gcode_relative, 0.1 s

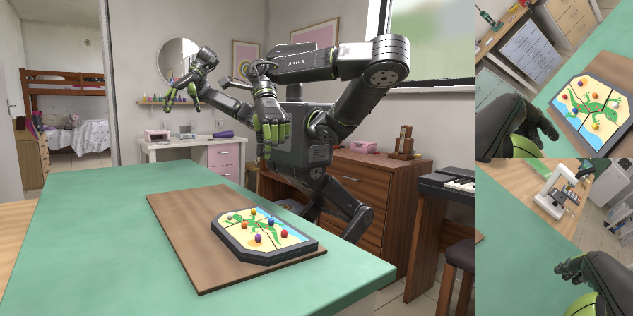R 418 -157 1054, 0 0 -100, 100 0 0, 96, tips 15 -12 123, 21 106 124, 4 106 125, -13 107 122, -28 104 102. L 383 291 962, 2 0 -100, -32 -95 -1, 15, tips 15 -26 124, 15 -68 126, 6 -43 74, -9 -40 66, -21 -39 60. Camera 777 807 1083, -51 -83 -20, -85 52 1

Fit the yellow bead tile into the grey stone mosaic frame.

M2
